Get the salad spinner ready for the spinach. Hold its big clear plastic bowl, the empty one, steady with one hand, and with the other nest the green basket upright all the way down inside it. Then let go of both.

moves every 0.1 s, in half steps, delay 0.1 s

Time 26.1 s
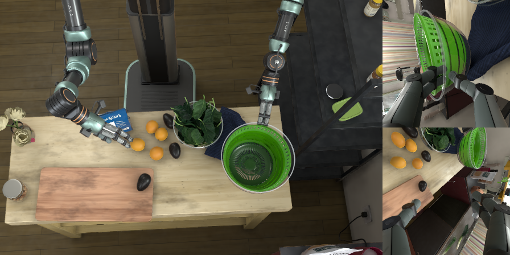C571 R437853359562573472569432474100t500441646i512557647m488558647e400854443 L566893388483551416512586549002t500513643i512493646m488493646e587821505

L567498514489536504500e500504488
L570486518489536502500
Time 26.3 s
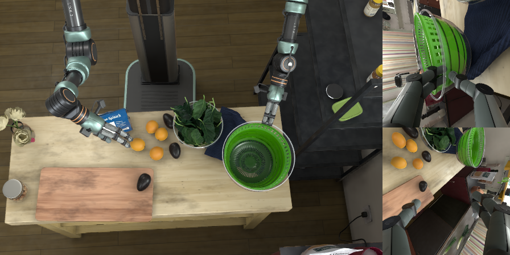C571 R437854359562573472569432474100t500441646i512557647m488558647e400855443 L572895389472550418517586547003t500513643i512493646m488493646e588820503

L558490528491532502500
L552490533493530503500
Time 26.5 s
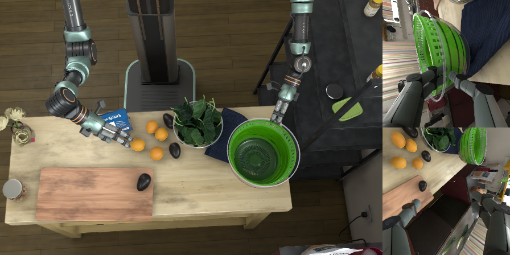C571 R437854359562573472569432474100t500441646i512557647m488558647e400854443 L579894391462549422523587544002t500513643i512494646m488494646e588819502

L543492537496526501500
L527502540498524500500
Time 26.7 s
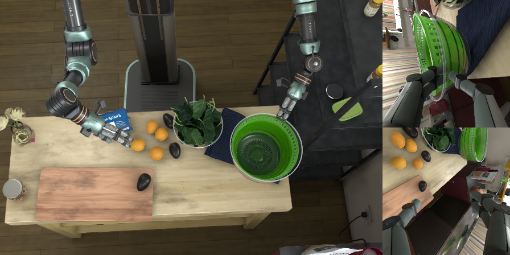C571 R437854359562573472569432474100t500441646i512557647m488558647e400854443 L585894395454549426527587541002t500513643i512494646m488494646e588821501

L509512537498522498500
R495498503 L492522529499516496500
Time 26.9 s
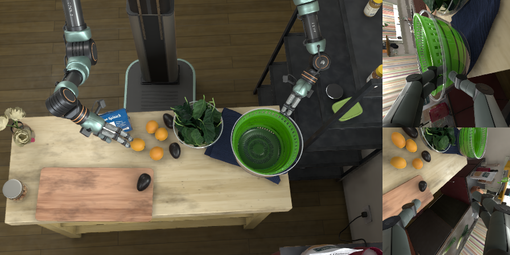C571 R437854359562573472569432474100t500441646i512557647m488558647e400854443 L587895399449550430532586539002t500513643i512494646m488494646e587823501

L481526521499510496500
L479524514498506498500
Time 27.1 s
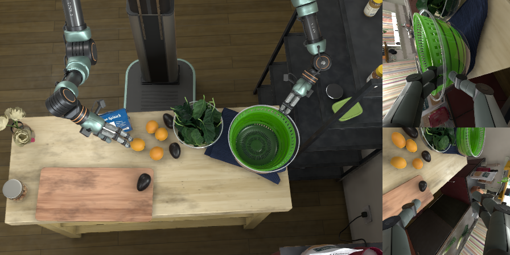C571 R437854359562573472569432474100t500441646i512557647m488558647e400854443 L587898401447552433535585539002t500513643i512494646m488494646e586826501

L480516508498504500500
L484510507498502500500
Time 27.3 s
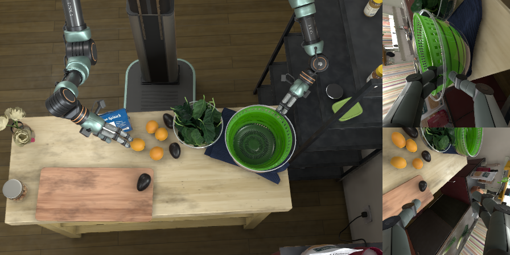C571 R437854359562573472569432474100t500441646i512557647m488558647e400854443 L585902402446554435538584539002t500513643i512494646m488494646e585828501

L487506505500502502500
L491502506
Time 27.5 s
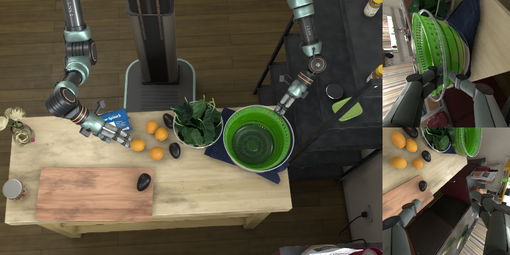C571 R437854359562573472569432474100t500441646i512557647m488558647e400854443 L583903402446555436539583539002t500513644i512494645m488494645e584829502

hold
hold
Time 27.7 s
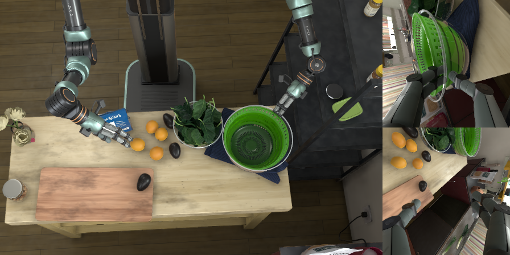C571 R437854359562573472569432474100t500441646i512557647m488558647e400854443 L583904403446555437539583539002t500513644i512494645m488494645e584831502

hold
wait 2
R496498499
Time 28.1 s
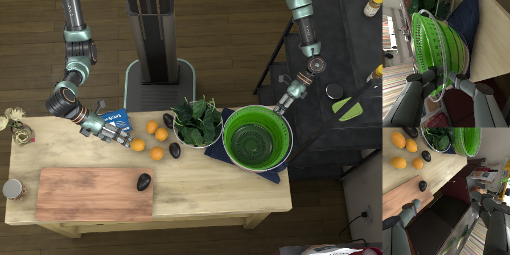C571 R437854359562573472569432474100t500441646i512557647m488558647e400854443 L583904403446555436539584539002t500513644i512494645m488494645e584831502

hold
hold
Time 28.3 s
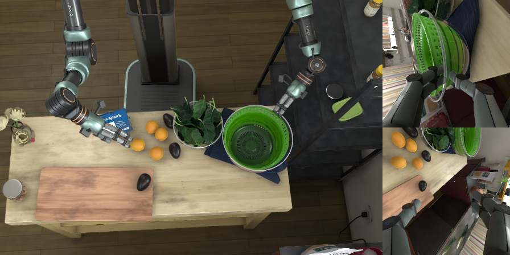C571 R437854359562573472569432474100t500441646i512557647m488558647e400854442 L583904403446555436539584539002t500513644i512494645m488494645e584831502

hold
L497496504495500503500t500486495i500519488m500517489
L497500504497500504500t500495499i500508496m500507497
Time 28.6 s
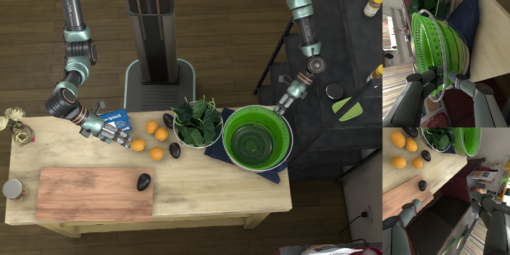C571 R437854359562573472569432474100t500441646i512557647m488558647e400854442 L583904403446555436539584539002t500513644i512494645m488494645e584831502

L499500504497500505500t500501500i500499500m500499500
L499500506496500507500t500502500i500498500m500498500
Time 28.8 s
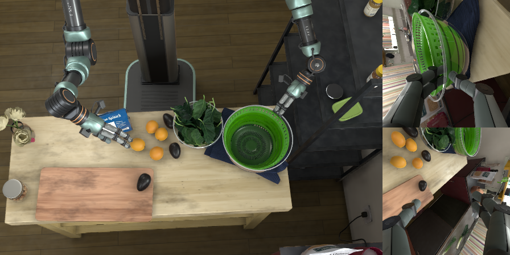C571 R437854359562573472569432474100t500441646i512557647m488558647e400854442 L583904403446554436538584539002t500513644i512494646m488494645e583831502

L499500506494500507500t500504500i500497500m500497500
L499500504493500507500t500505501i500496500m500496500
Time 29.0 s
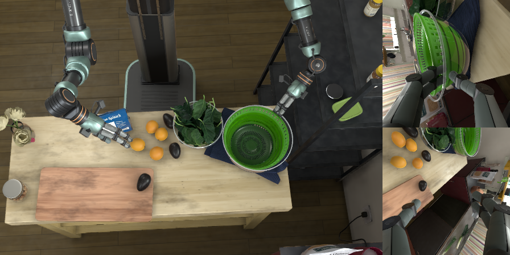C571 R437854359562573472569432474100t500441646i512557647m488558647e400854442 L583904403444552435536585538004t500514643i512492646m488493646e583833501

L499500504493500505500t500515501i500483499m500483500
L501502506495500505500t500521501i500473499m500476500
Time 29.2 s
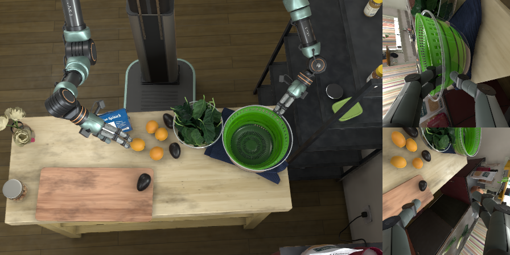C571 R437854359562573472569432474100t500441646i512557647m488558647e400854442 L583905403443550434535587536009t500516644i512491646m488491645e582835501

R497498504 L501500506495500505500t500518501i500471499m500470500
L499500506495498505500t500508501i500474498m500473499
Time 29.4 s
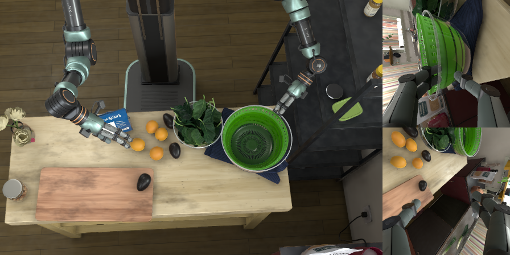C571 R437854359562573472569432474100t500441646i512557647m488558647e400854442 L583905403442547433533588534032t500527645i512479646m488479646e581836501

L499500504495498505500i500479499m500479499
L499498504493498505500i500486499m500486499
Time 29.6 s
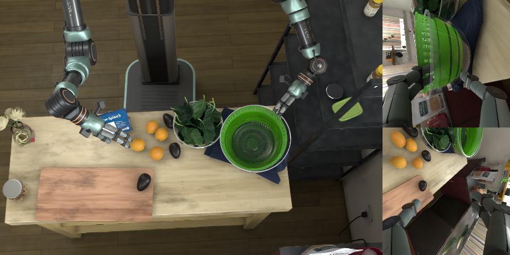C571 R437854359562573472569432474100t500441646i512557647m488558647e400854442 L583906403442546433532589533051t500535645i512468645m488468645e580837501

L497500504493500505500i500499501m500495499
L497502504495500505500i500509502m500509502
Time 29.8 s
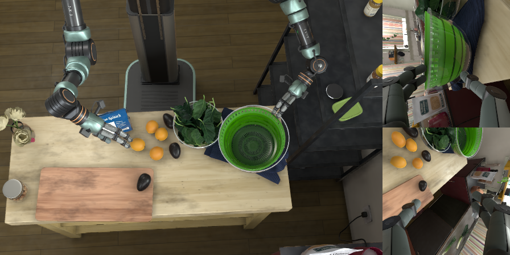C571 R437854359562573472569432474100t500441646i512557647m488558647e400854442 L584906403442543431530590531064t500536646i512455645m488454645e579839500

L500504502495500505500i500512502m500513502
L500506502495500503500m500512502
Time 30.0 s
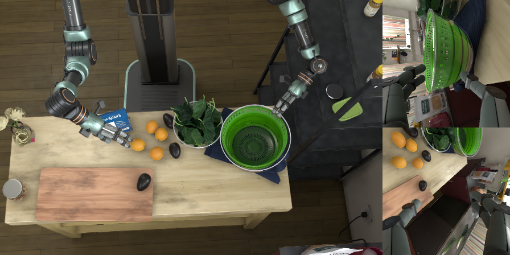C571 R437854359562573472569432474100t500441646i512557647m488558647e400854442 L583906404441541430529591529066t500536646i512454645m488451644e578840500

L499506504495500503500t500501500i500505501
L499504504495498503500
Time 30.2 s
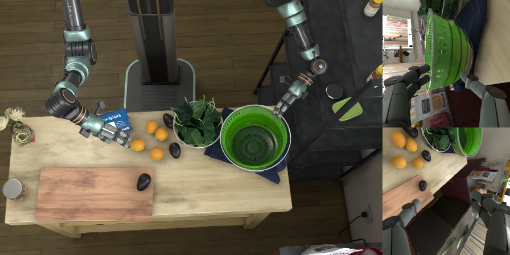C571 R437854359562573472569432474100t500441646i512557647m488558647e400854442 L584907404440538430527592527056t500536646i512462646m488462646e577842498

Lm500502500
L497498504498500502500i500501500m500502500
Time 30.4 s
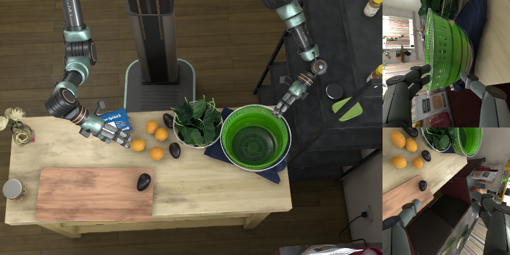C571 R437854359562573472569432474100t500441646i512557647m488558647e400854442 L584907404440536429526593526055t500536646i512464647m488463647e576844498

hold
Lm500502500
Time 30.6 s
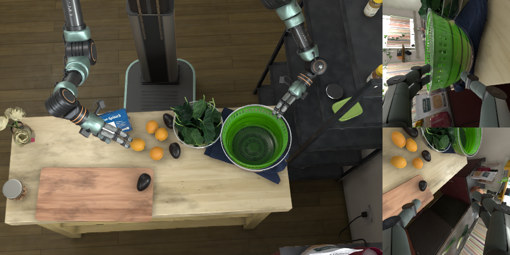C571 R437854359562573472569432474100t500441646i512557647m488558647e400854442 L584908404440535428525593525055t500536646i512464647m488464647e576844497

Lt500503500i500497500m500498500
L499490504t500512500i500488500m500488500
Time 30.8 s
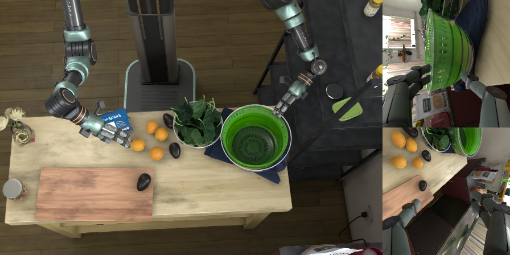C571 R437854359562573472569432474100t500441646i512557647m488558647e400854442 L584908404440535428524594525055t500536646i512465647m488464647e576844497

L501484504t500515500i500485500m500482500
L505472507m500487500
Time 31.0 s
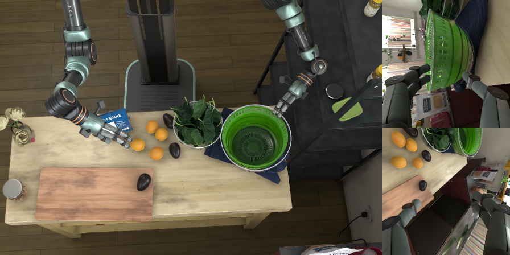C571 R437854359562573472569432474100t500441646i512557647m488558647e400854442 L584907404440535428524594525068t500543646i512458647m488458647e576844498

L510466512500502500500m500494499
L521458517500506500500
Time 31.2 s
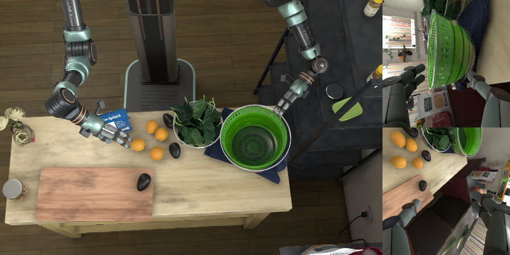C571 R437854359562573472569432474100t500441646i512557647m488558647e400854442 L585904404440535428524594525083t500551646i512451647m488449647e577842499

L531458519500510500500
L537458518500510500500
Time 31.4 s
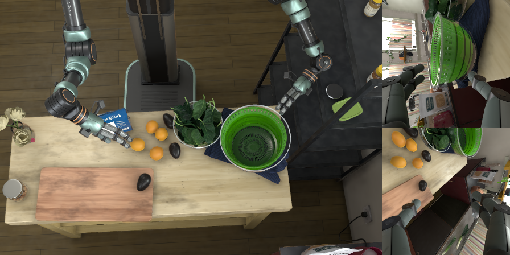C571 R437854359562573472569432474100t500441646i512557647m488558647e400854442 L587901406438535429525594525085t500551646i512450647m488449646e580839499

L533464517500510500500
L527470516500508500500
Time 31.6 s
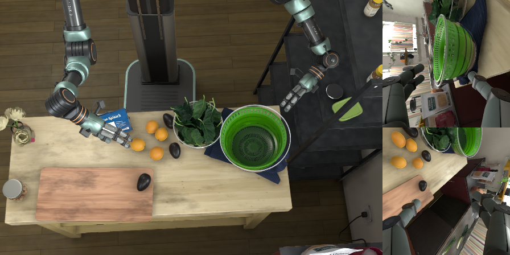C571 R437854359562573472569432474100t500441646i512557647m488558647e400854442 L591897407436535432526594524085t500552646i512450647m488449646e581836498

L520476512500506500500
L509484508500504500500
